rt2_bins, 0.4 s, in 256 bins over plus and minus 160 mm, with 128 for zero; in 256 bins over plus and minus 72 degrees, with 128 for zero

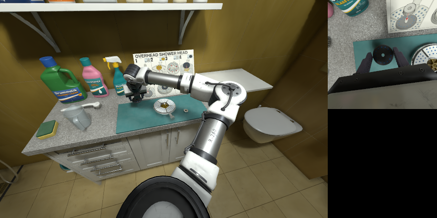R 779 158 88, 43 16 -89, 34 -94 -1, 59. Camera 252 -1 500, 72 -1 -70, -1 -100 0

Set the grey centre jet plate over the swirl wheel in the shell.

0 122 53 129 128 128 122 133
